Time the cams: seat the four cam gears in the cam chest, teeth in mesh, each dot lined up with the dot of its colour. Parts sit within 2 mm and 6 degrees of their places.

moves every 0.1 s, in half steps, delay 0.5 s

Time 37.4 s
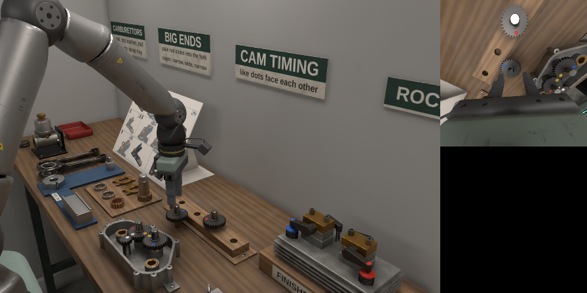C522 R469628474500600499479499402041e421512423

R501520498
R500532500
R500540500
R500532500
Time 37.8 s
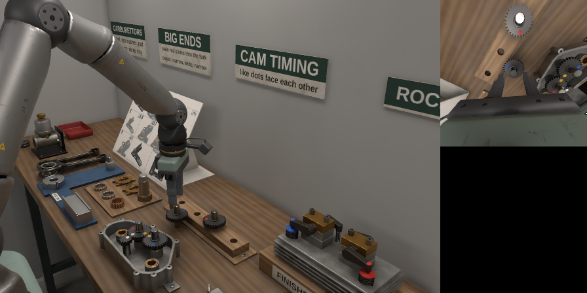C522 R469628475500600500479500402041e421512424

R500518500
hold
hold
R500500500500500500460
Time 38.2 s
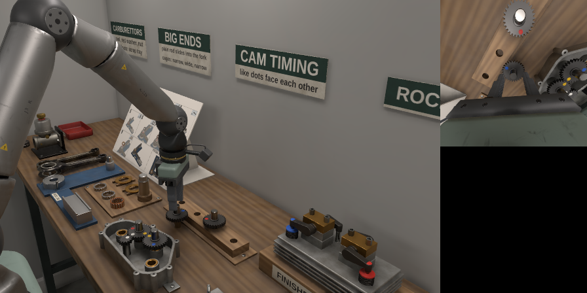C522 R469634475500600500479500402041e422514425

hold
hold
hold
hold
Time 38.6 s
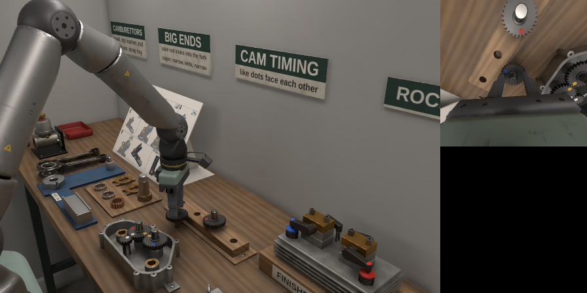C522 R469637474500600500479500402041e424516428

hold
R500488500
R498470499500498500500
R498438493500492500500
R497410482500482500500
R493406456500468500500
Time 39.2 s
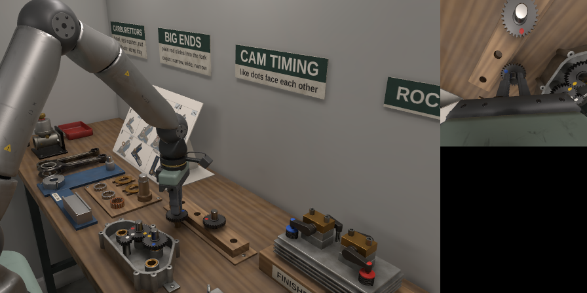C522 R469637474500600500479500402017e424516428

R487420427500456500500
R480448402500450500500
R479476385500448500500
R478496380499446502500
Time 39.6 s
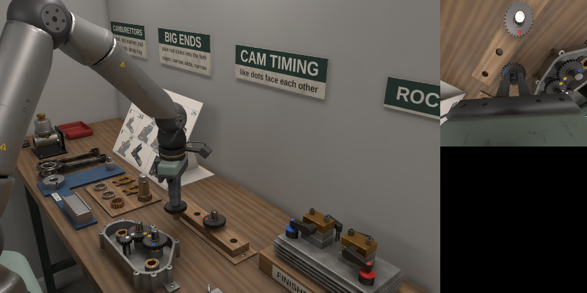C522 R468625473500600500486500401017e420510420

R477506384499448502500
R481522400498454499500
R485536418498462499500
R491544447500476500500
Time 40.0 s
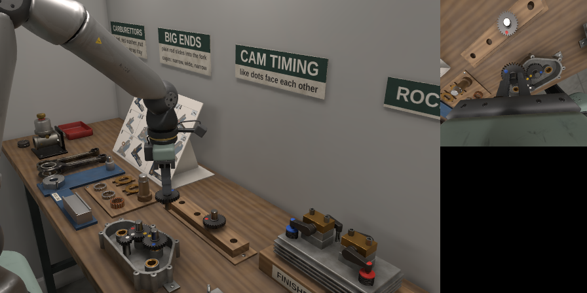C522 R465613456501600500517500402017e415502405

R494544473500488500500
R497536491
R501524498
R501514498
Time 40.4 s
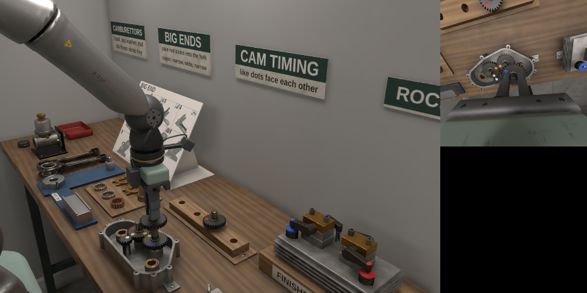C522 R460618430500600500555500417017e408498388

R500506500
hold
hold
hold
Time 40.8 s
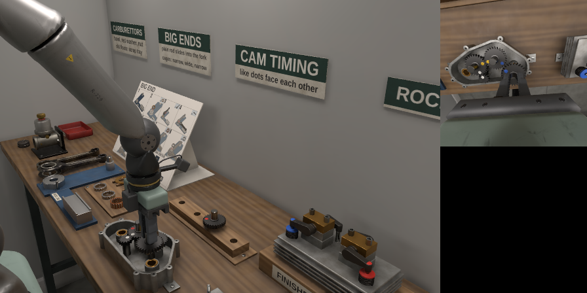C522 R460626426500600500559500420017e412499392

R500502500
R500508500
R500510500
R500510500
R500508500
R500508500
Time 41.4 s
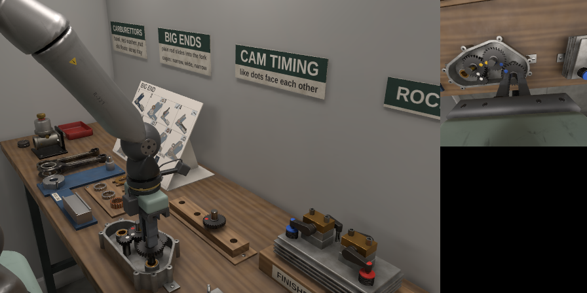C522 R460627426500600500559500420017e412499392

R500510500
R500510500
R500508500
R500508500
